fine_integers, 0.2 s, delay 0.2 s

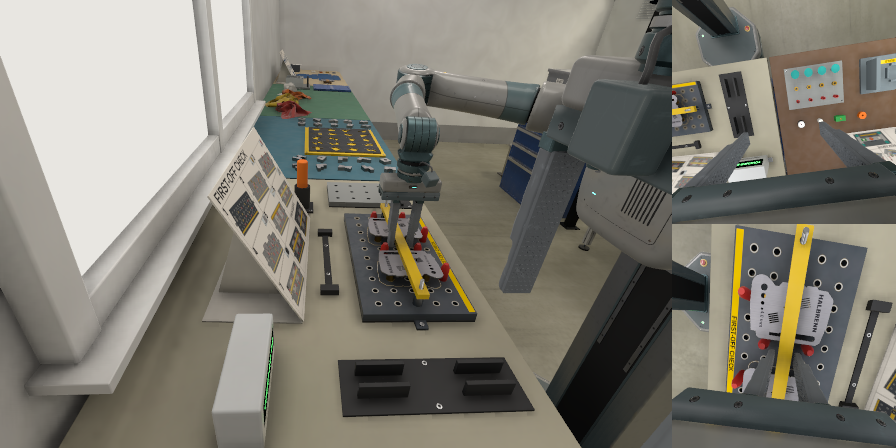R 514 -131 40, 0 0 -100, 100 0 0, 34. L 570 431 313, 0 0 -100, 0 100 0, 128. Base. Camera 746 581 485, -9 -87 -49, -100 7 6
51359,-13115,3998,-22188,-22224,31,3448,57026,43093,31270,19,-31391,-7,12800,0,0,0

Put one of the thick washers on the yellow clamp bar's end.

51211,-13508,8184,-21312,-22531,33,3448,57007,43091,31290,17,-31392,-26,12800,-5,-4,1
